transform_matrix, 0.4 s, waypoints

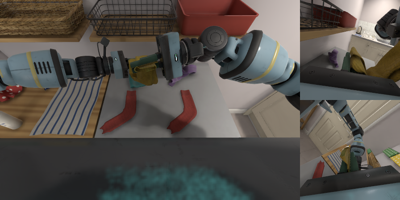R 378 39 366, -25 96 -15, 38 23 90, 4. L 521 26 272, 30 -95 -11, -95 -30 0, 3. Base. Head 0 56. Camera 126 0 576, 56 0 -83, 0 -100 0
right matrix: -0.893 0.375 -0.247 0.378 -0.167 0.234 0.958 0.039 0.417 0.897 -0.147 0.366; gripper: 0.004
left matrix: 0.035 -0.953 0.300 0.521 -0.101 -0.302 -0.948 0.026 0.994 0.003 -0.107 0.272; gripper: 0.003
base: 0.000 0.000 0.000
head: -0.002 0.975

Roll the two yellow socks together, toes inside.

right matrix: -0.797 0.555 -0.236 0.387 -0.063 0.313 0.948 0.036 0.600 0.771 -0.215 0.376; gripper: 0.000
left matrix: 0.059 -0.951 0.304 0.520 -0.174 -0.310 -0.935 0.022 0.983 0.002 -0.183 0.253; gripper: 0.006
head: -0.003 0.972
